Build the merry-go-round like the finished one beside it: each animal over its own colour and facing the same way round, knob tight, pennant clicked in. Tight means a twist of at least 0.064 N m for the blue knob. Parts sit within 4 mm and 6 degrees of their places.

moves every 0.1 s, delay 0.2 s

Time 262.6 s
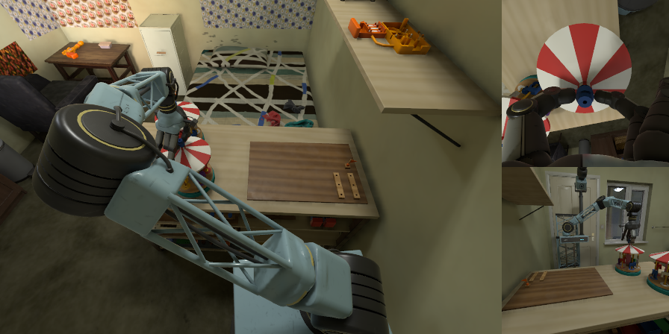C552 R428661403500600498476498403028t500473658i530624657m500524660r470625657e450556297

R499500500500526500500t500509495i500493506m500484492r500493506e492509495
R500500500500538500500t500508496i500492506m500486494r500492506
R499499500500544500500t500509496i500492506m500486494r500492506e488515492
R500499500500545500500t500508497i500492506m500489496r500492506
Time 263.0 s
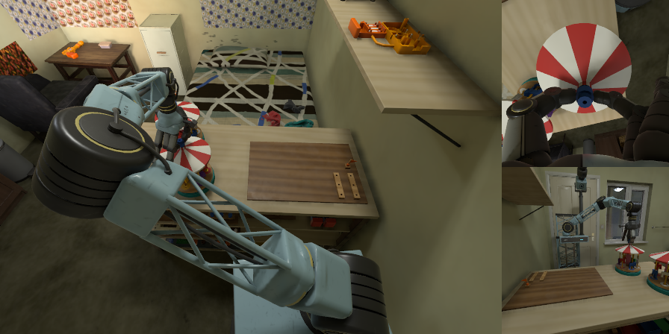C552 R428662403500600498448498414023t500474657i530618662m500520658r470618662e448558296

R500499500500544500500t500505498i500492505m500493497r500492505e488516492
R500499501500544500500t500504499i500492505m500495499r500492505
R500499501500544500500t500502499i500492505m500497499r500492505e489517494
R500499500500544500500i500492505m500498500r500492505
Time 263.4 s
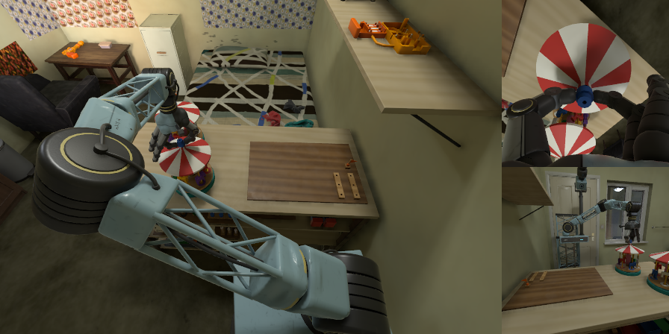C552 R427662403499600499406499465024t500474657i530608669m500521659r470608669e443565293

R500500500500544500500t500501500i500497502m500499500r500497502e490516494
R500500501500543500500i500504498r500504498
R500500501500543500500t500501500i500509494r500509494e491517496
R500500500500543500500i500510493m500499499r500510493
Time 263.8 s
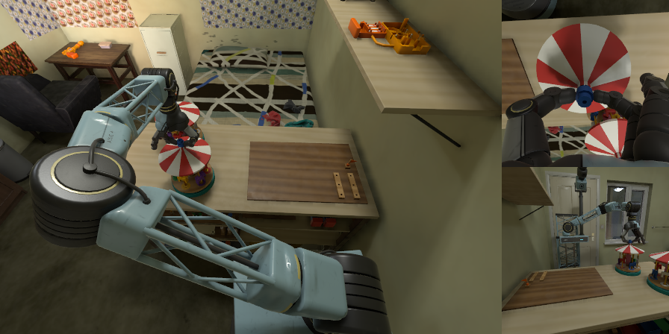C552 R427662404499600500404499529025t500473658i530604672m500522660r470604672e439572290

R501501500500542500500i500509494m500500499r500509494e492517496
R501500501500542500500i500508495r500508495
R501500500500542500500i500506496m500499499r500506496e493516498
R500499500500542500500t500502499i500501499m500497499r500501499
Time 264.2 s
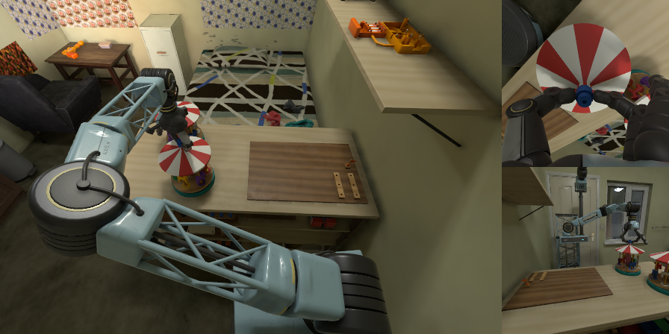C552 R428661404500600501440499580026t500473658i530616664m500523660r470616664e435578289

R501500500500541500500t500504498i500498502m500495498r500497502e494514498
R501500501500541501500i500493505r500493505e494515499
R501500500500542501500i500492506m500495498r500492505
R501500500500542500500t500503499r500492505e495514500
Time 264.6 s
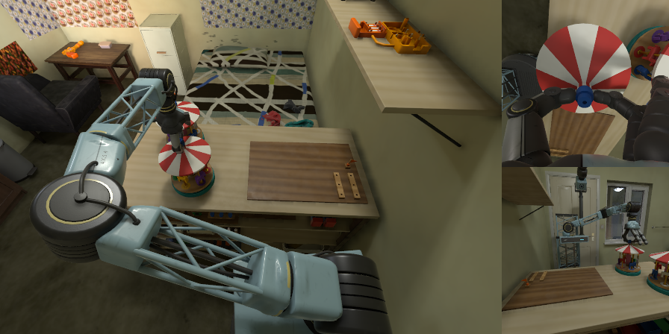C552 R428661404500600502498498600025t500473658i530616665m500522659r470615665e433585288

R502499500500542500500i500495503m500496499r500492505
R501500500500542500500t500502499i500499501m500497499e496513500
R501499499500542500500r500498501
R501500499500541500500t500501500i500502498m500498499r500503498e497511501
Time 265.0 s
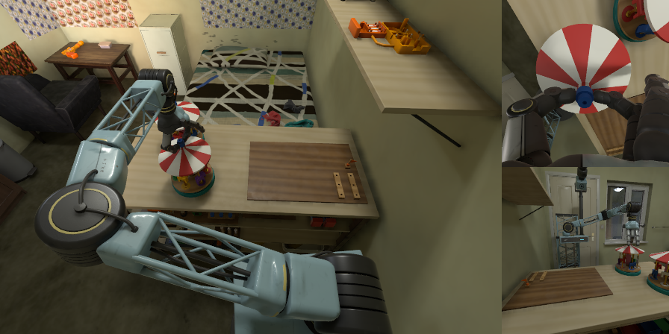C552 R428662404501600502557498582025t500473658i530609670m500522660r470605671e431590288

R501500499500541501500i500507495r500507496e497511501
R501500499500542501500i500508493m500498499r500508495e497512502
R501500499500542500500i500510492r500508495
R501500499500542500500i500507494r500506496e498509502
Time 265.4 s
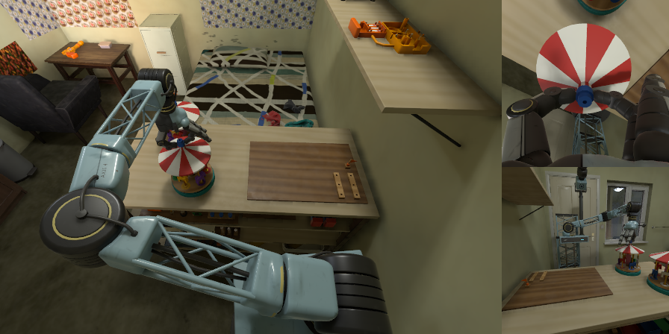C552 R428662404502600501594498533025t500473658i530613667m500522660r470611668e430595288

R501500499500542500500i500507494r500504497e498510502
R501500500500542500500e498510502
R500500499500541500500i500505496e498509502
R500500499500541501500t500502499r500499501e498509502
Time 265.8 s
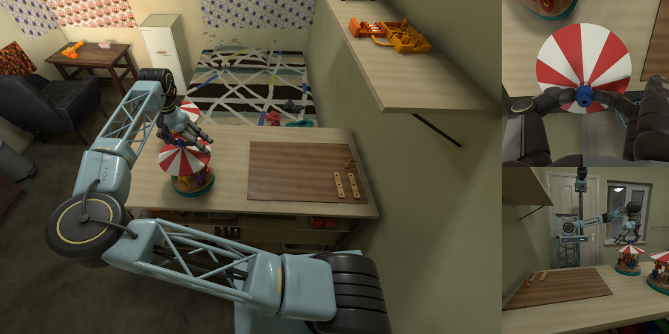C552 R428662403502600500596498471025t500473658i530615665m500522660r470616664e429599288

R500500499500542501500i500503497m500497499r500497502
R500500500500542500500e499507502
R500499500500540500500i500502499m500498499r500499501
R500500499500534500500t500501500i500502498m500499500r500502499e499506501
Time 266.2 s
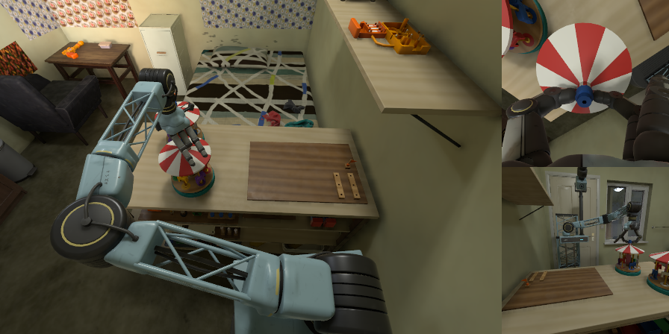C552 R428662403502600499561498421025t500473658i530614666m500522659r470614666e428602289

R501500499500526501500t500499500i500502498m500501500
R501500500500514500500r500501499
Rt500499500i500497502m500502500
Rt500499500
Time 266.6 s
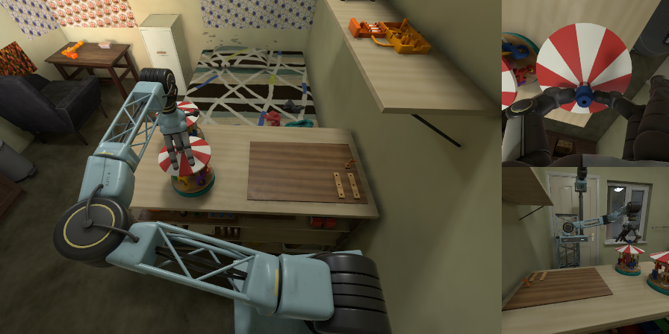C552 R428662403501600498526498404027t500472658i530616664m500523660r470616665e428604289

R500500499t500496500m500503500
Rt500494500i500499501m500504500
Rt500495500
Rt500499500i500504497m500503500r500504497
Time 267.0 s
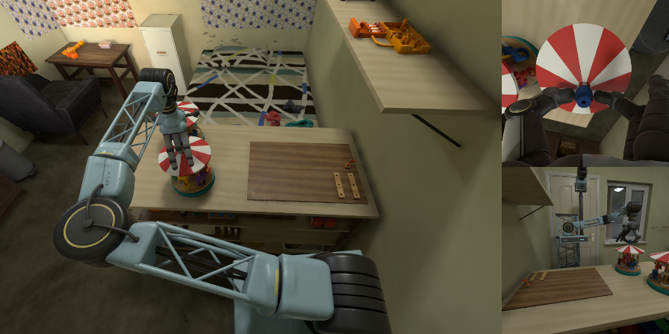C552 R428662403501600498526498404033t500469658i530613666m500525660r470616664e428604289

R500500500t500501500i500509493m500502500r500506495
Ri500510492r500506495
Rr500505496
Rt500501500i500504496r500503497
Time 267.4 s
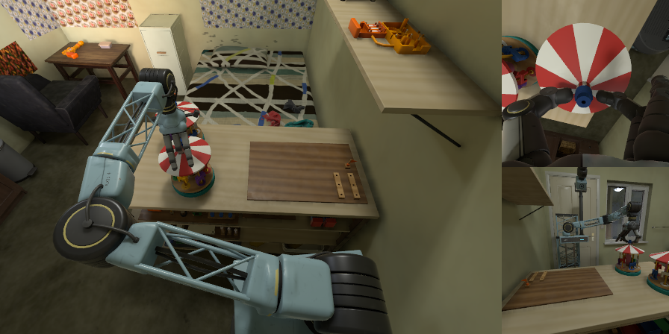C552 R428662403501600498527498404037t500468658i530620661m500528660r470621660e428604289

hold
R500499500500495500500e500501501
R501499500500486501500r500503497
R501499500500475501500r500503497e501496501
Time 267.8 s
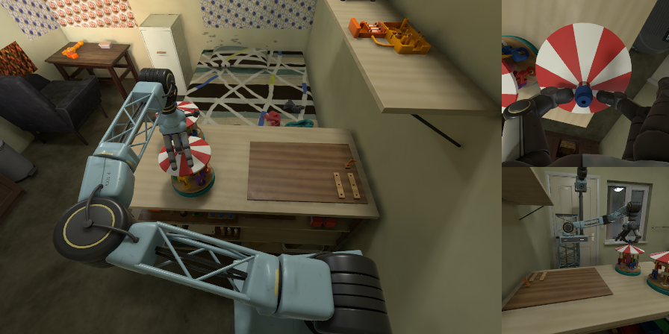C552 R428662403501600498529498404036t500469658i530624657m500529660r470620661e428604289

R501499501500465500500r500503497
R501499501500460500500e501494500
R501498501500459500500r500503497
R501499500501458500500r500503497e501493498
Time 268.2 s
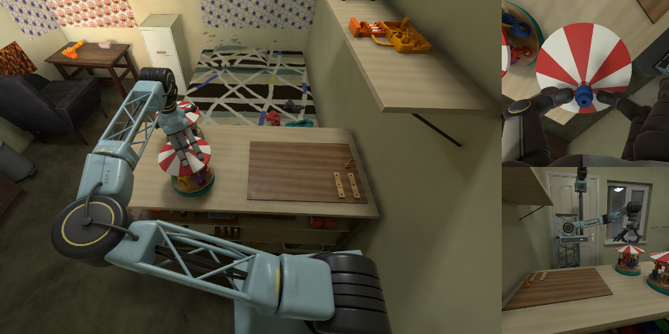C552 R428661403501600498570498428036t500469658i530624657m500529660r470618663e428601289

R500500500501458500500e501494497
R500500500500459500500r500505496e501494498
R501499501500459500500
R501499501501458500500r500505496e501493498
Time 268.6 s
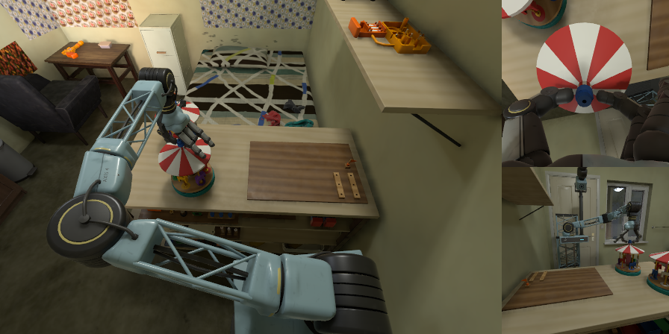C552 R428661403501600499598498482036t500469658i530624657m500529660r470616664e429598289

R500500500501458500500r500505496
R500500501500458500500r500504496e502492499
R500499501500459500500
R500500501501459500500r500504496e503489499
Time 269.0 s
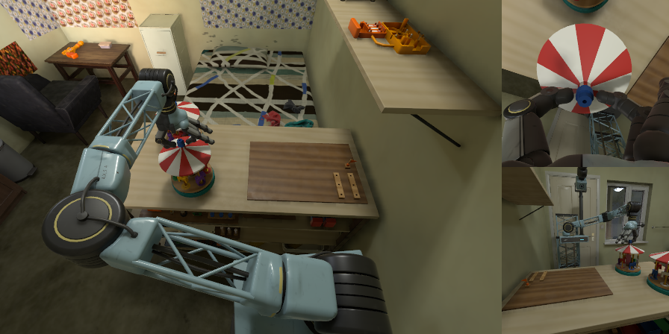C552 R428662404501600500590499543036t500469658i530624657m500529660r470622660e430594288

R500500500501458500500e503490498
R500499500500458500500
R500499500500459500500e504487500
R500499500501459500500e503490499
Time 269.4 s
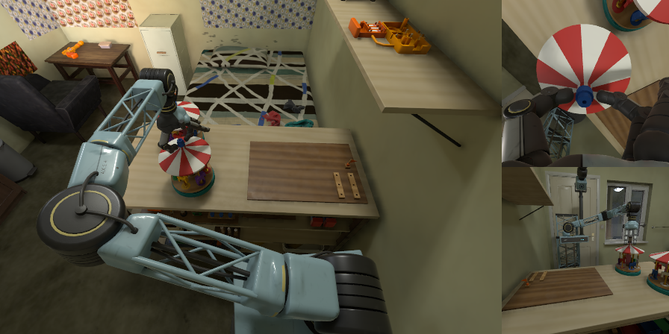C552 R428661404500600501548499588036t500469658i530624657m500529660r470621660e431589288

R499500500501458500500
R500500500500458499500e504489501
R501499500500458500500
R500500500501459500500e505487501
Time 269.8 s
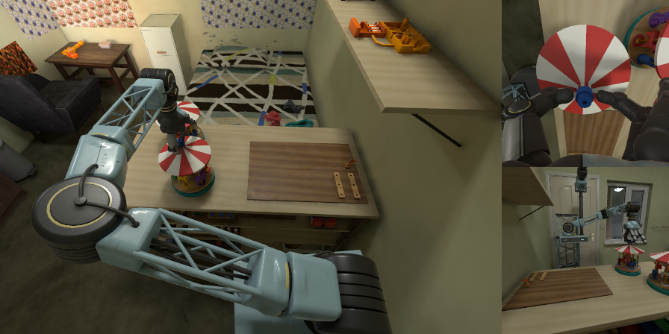C552 R428661404500600501487499599036t500469658i530624657m500529660r470621660e433584288

R500499500501459500500
R499500499500458500500r500505496e505489502
R500500499500458500500
R500500499501458500500r500503497e506487502
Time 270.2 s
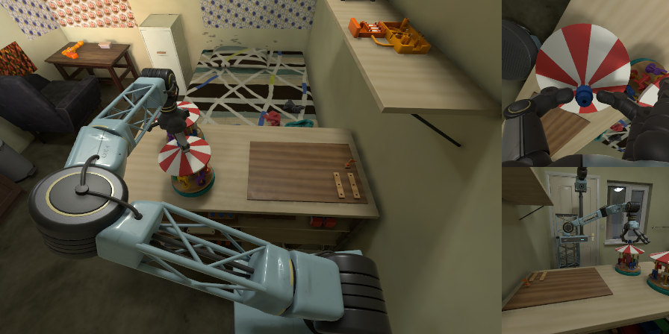C552 R427661404498600501432498573036t500469658i530624657m500529660r470622659e436578289

R500499500501458500500
R500499499500457499500e508486504
R500499500500456500500
R501499499500456500500e509485504
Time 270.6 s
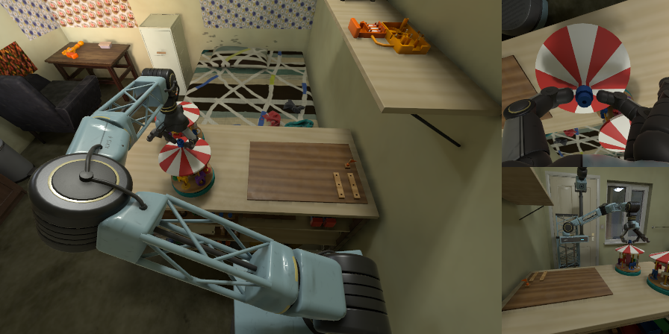C552 R427661403498600500402498518036t500469658i530624657m500529660r470625657e439571290

R501499500501457500500
R500500499501457500500e508487504
R501500499500456500500
R501500500500456500500t500502500m500499500e510487506
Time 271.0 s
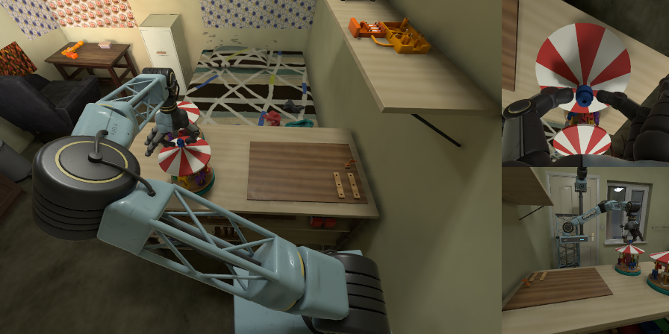C552 R427661403498600499411498455036t500469658i530624657m500529660r470625656e443565292

R501499500501457500500t500505500m500495500
R500500499501457500500t500505500e510487505
R501499499500463500500t500504500m500495500
R501500500500472500500t500499499m500499500
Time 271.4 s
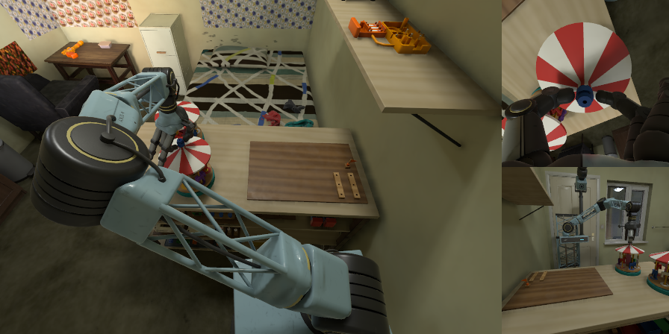C552 R428661403499600498457498410030t500472658i530624657m500525660r470625656e448558295

R500500500500484500500t500503498i500497503m500494497r500496504e503496502
Rt500509495i500495505m500485492r500493506
Rt500514493i500492506m500478488r500493506
R500499500i500492506m500480489r500492506
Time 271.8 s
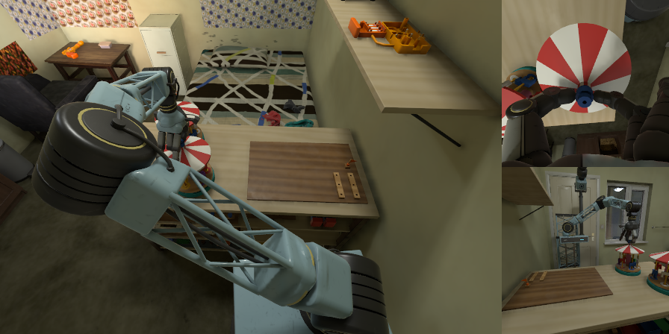C552 R428662403499600498483498401025t500473657i530622659m500521658r470622659e449556297

R500498500500501500500t500514494i500492506m500480490r500492506
R500498500500508500500i500492505m500481491r500492506
R500498500500517500500t500512495i500492505m500482492r500492505
R500498500500529500500t500510496i500492505m500484493r500492505e491510494
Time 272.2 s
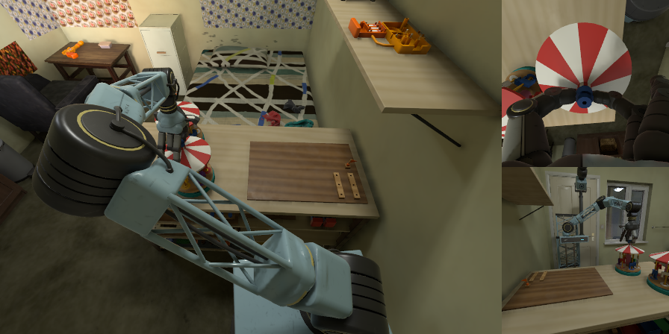C552 R428662403499600498478498402022t500475657i530612667m500520658r470613667e449557296

R500498500500540500500t500509496i500492505m500486494r500492505
R499499500500544500500t500508496i500492505m500488494r500492505e488515492
R500499500500544500500t500506497i500491504m500490496r500493504
R500499500500544500500t500505497i500493503m500491496r500496502e489516493
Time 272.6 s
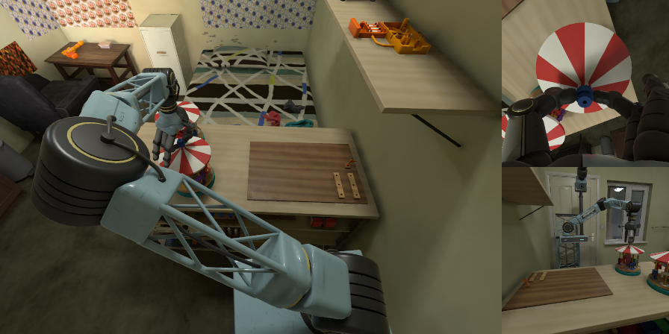C552 R428662403498600499432498427023t500475658i530602673m500521659r470603673e445562294

R500499500499544500500t500505498i500495502m500492497r500498501
R500500500499543500500r500498501e489517495
R500499501500543500500m500493497
R500499500500543500500e490517494
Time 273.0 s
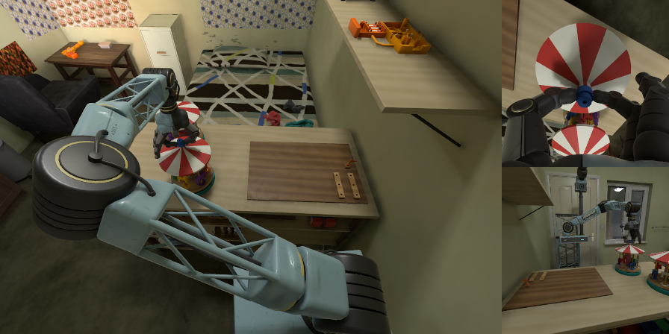C552 R427662403498600499401498483024t500474658i530596676m500521660r470599675e441568291

R501500501500543500500
R501500501499544500500r500499500e492517497
R501499500499544500500
R501500501500543500500r500499500e492516497
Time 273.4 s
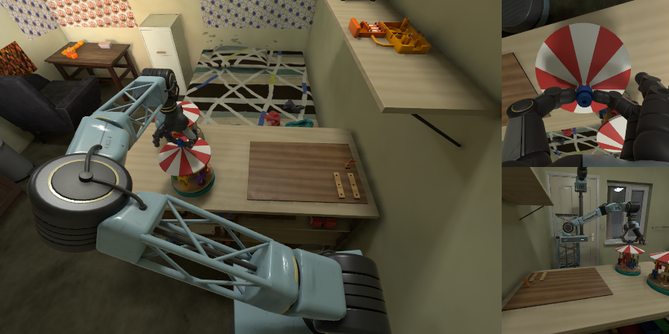C552 R427661404498600501411498546024t500474658i530595676m500521660r470597676e437575289

R501500500500542500500r500498501
R501500500500542500500e493515498
R501500500499542501500
R501500500499541500500m500492496e495514499
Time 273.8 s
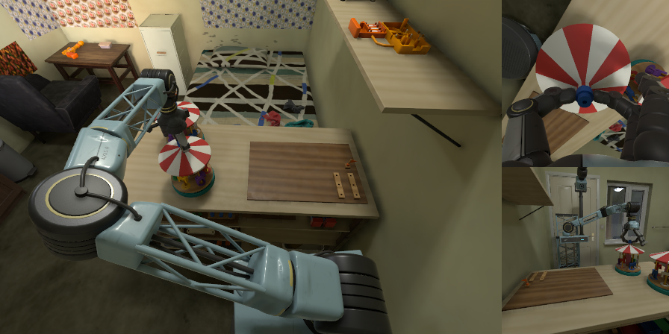C552 R428662404499600502456498590024t500474658i530595676m500521660r470595676e434581288

R501499500500541500500t500506497e495514499
R501499500500541500500m500491496e495514499
R501499500500542501500e495514500
R501500500499542500500m500490496
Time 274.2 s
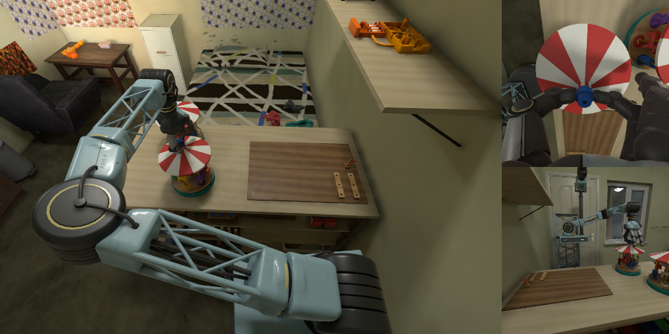C552 R428662404500600502516498599024t500474658i530595676m500521660r470595677e432587287

R501499500499537500500e497511501
R501499500500530500500t500506497
R501499500500524500500m500491496
R501499500500522501500e499505501
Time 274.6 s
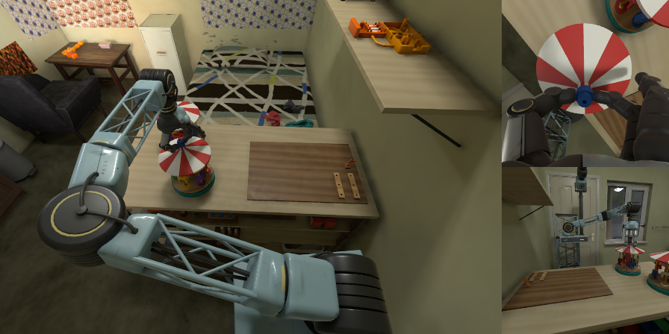C552 R428662404501600501565498576023t500474658i530595676m500521659r470595677e430592287

R501499500500522501500
R501499499500522500500
R501499500499522500500m500492496e499505501
R501499500499522500500
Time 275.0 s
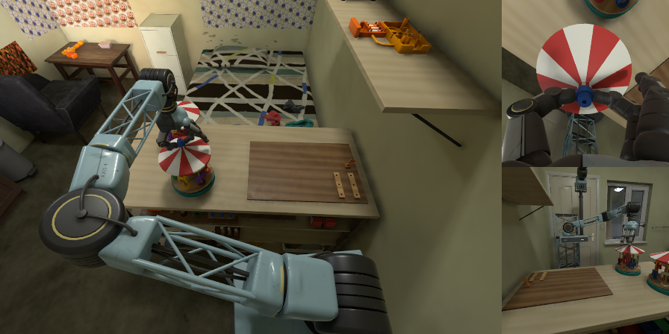C552 R428662404501600501587499550023t500474658i530595676m500521660r470595677e430593287

R501499500500522500500
R501499499500522500500t500506498e498507500
R501499499500522500500
R501499500500522500500
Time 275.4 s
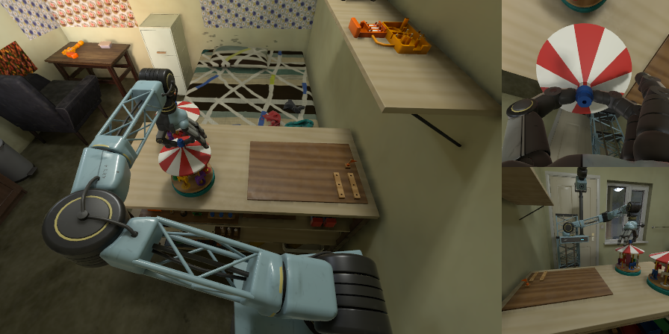C552 R428662403502600500598498519023t500474658i530595676m500521659r470595677e429596288

R501499500500522501500e499505502
R501499500500522501500
R501499499500522500500
R501498499500523500500e499505501
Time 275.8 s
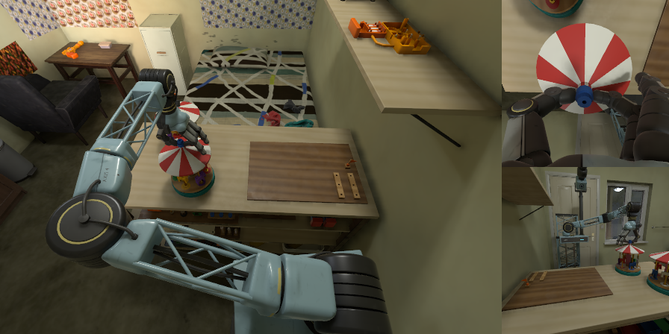C552 R428662403501600500599499486023t500474658i530595676m500521659r470595677e429599288

R501498500499523500500
R501499500500522500500
R501499500500519501500
R501499500500513501500e499505501
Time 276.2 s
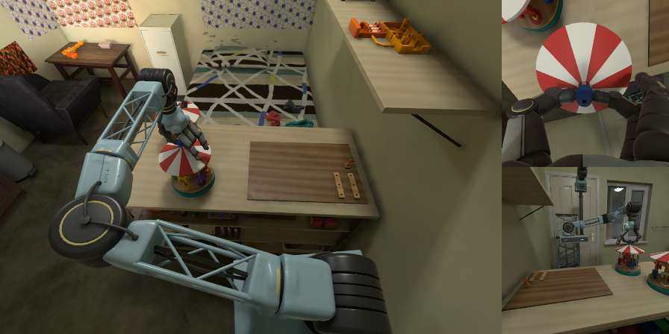C552 R428662403502600499589498455024t500473658i530595676m500521659r470595677e429600288

R502500501500509500500
R502500500500508500500
R501499500500507500500
R501499500499507500500t500507496
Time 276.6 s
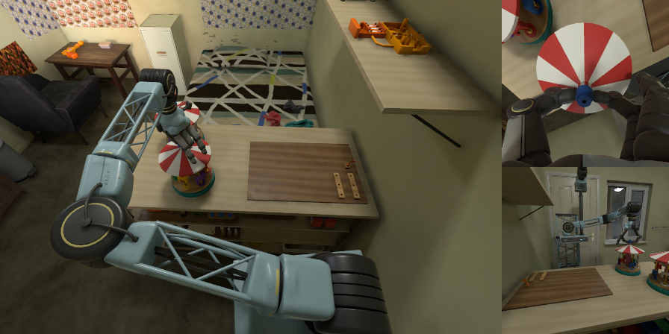C552 R428662403501600499580499440024t500473658i530595676m500521659r470595677e428602289

R501499500499510500500
R501499500500516500500
R501499499500517500500e499505499
R501499499500513501500
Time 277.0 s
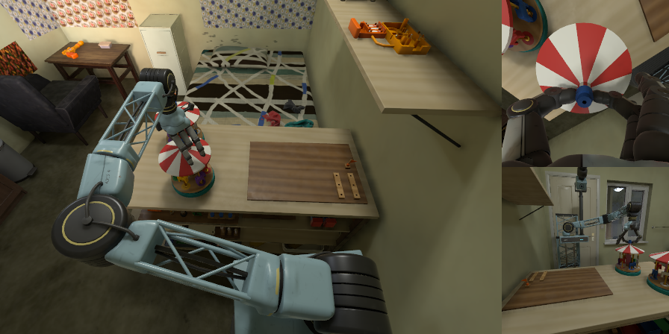C552 R428662403501600498569498428023t500474658i530595676m500521659r470595677e428602289

R501498500500509501500
R501498499500508500500
R500498499500508500500
R500498499500507500500
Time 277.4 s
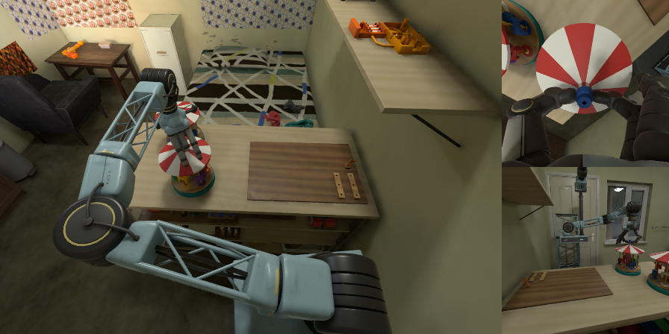C552 R428662403501600498557498418023t500474658i530595676m500521659r470595677e428603289

R501498499500507500500
R501500500500500500500
hold
hold
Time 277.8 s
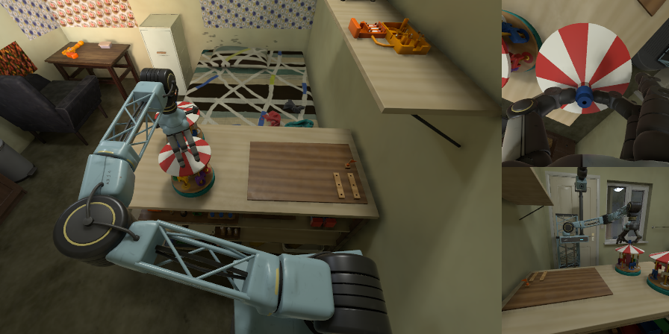C552 R428662403501600498551498414023t500474658i530595676m500521659r470595677e428603290

R500499499
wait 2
R501499500500501500500t500508497m500490496
R501499500500503500500m500489495
R500499500500505500500t500508496
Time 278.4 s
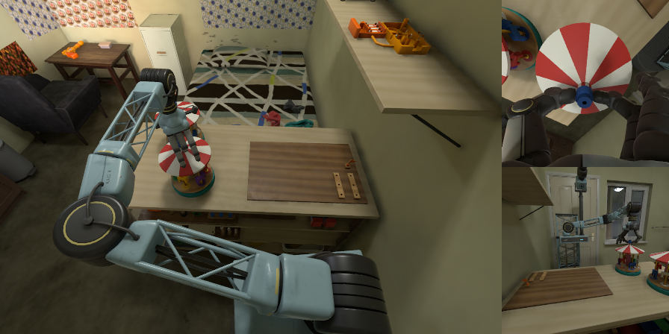C552 R428662403501600498552497415023t500474658i530595676m500521659r470595677e428602290

R500499500500507500500
R501500500500500500500
hold
hold
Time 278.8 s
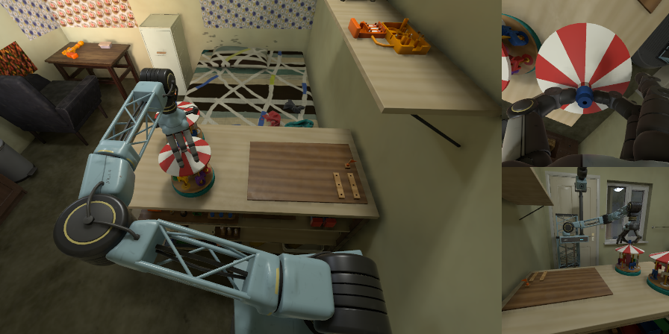C552 R428662403501600498548497413023t500474657i530595676m500521659r470595677e428602290

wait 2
R500499500500500500500t500506497m500491496
Rt500503499m500496499
Rt500499500m500499500
Rm500501500
Rt500499500
Rt500499500
Rt500498500m500502500
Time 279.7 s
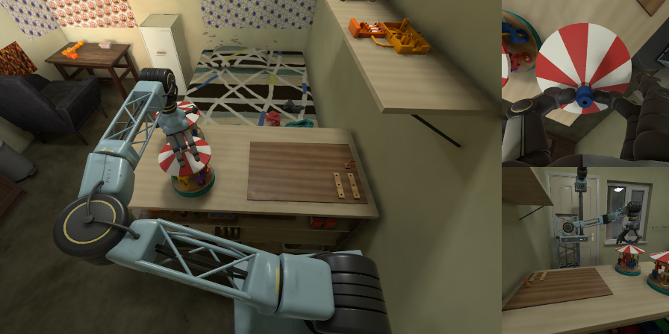C552 R428662403501600497550497413027t500473658i530595676m500523660r470595677e428602290

R501498500t500493500i500507497m500507499r500507497
R501490500t500493500i500516492m500508500r500517491
R502480500500499500500t500503500i500528482m500498500r500528481e502492501
R507475501t500508500m500496501e503489502
R516477502500498500500r500514489e503489502
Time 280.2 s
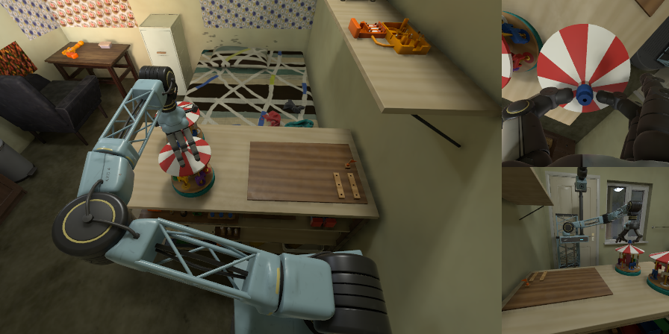C552 R428658403501600497550497414037t500468658i530611668m500529660r470611668e429600290

R532485504500496500500m500495500e504488506
R546494505500493500500i500502498e504491507
R556504506500487500500e504494510
R560511506500482500500t500501499i500499500m500495498r500499501e504495511
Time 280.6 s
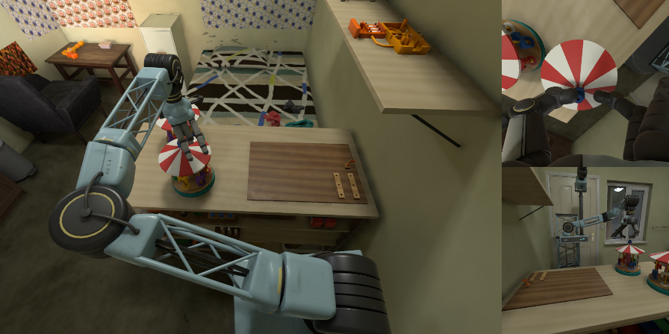C552 R441652405501600498556497417023t500476658i530624658m500522660r470625657e430595292

R560514505501477500500t500499500i500500499m500500501r500499500e504496513
R559515505501474500500t500500499i500501500m500498499e505496515
R558515505500472499500t500501500m500502501r500501499e507494518
R558516505500471499500r500503497e508493520
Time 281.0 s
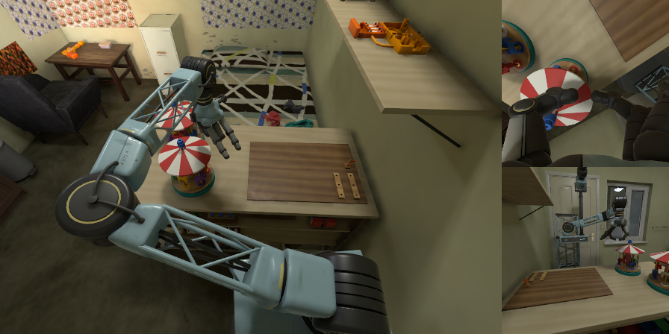C552 R466657407500600499579499439020t500476657i530624657m500520660r470621660e432593298

R558515506501471499500r500503497e510493523
R558515505501471499500r500505496e512491525
R558515505501471499500e514491528
R558515505500471500500r500505496e516492532
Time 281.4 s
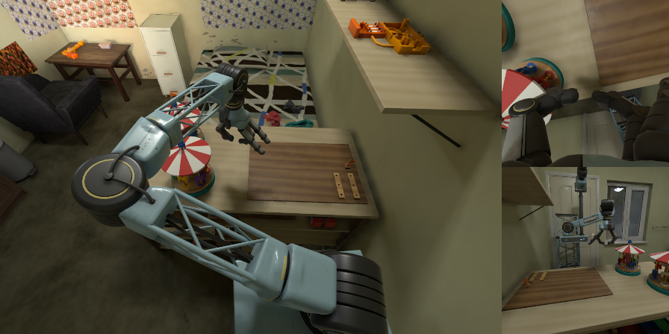C552 R490663410501600500598499478020t500477657i530625657m500521660r470620661e437589308

R558516505500471500500r500503497e518492533
R558516506501471499500r500501499e521491534
R558515505501471499500e523492535
R558515505500472500500e526493538
